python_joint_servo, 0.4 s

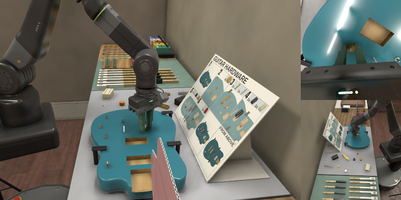R joints 30 41 91 0 48 -135, 444 -293 868, 0 0 -100, -96 -27 0, 20. Torso joints 435. Camera 149 -920 1303, 40 81 -43, 90 -44 2
arm.servo_j([0.518, 0.718, 1.592, 0.004, 0.829, -2.360])
arm.gripper.move(0.020)
torso.move(0.435)

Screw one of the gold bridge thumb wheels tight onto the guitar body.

arm.servo_j([0.515, 0.720, 1.595, -0.007, 0.825, -1.468])
arm.gripper.move(0.000)
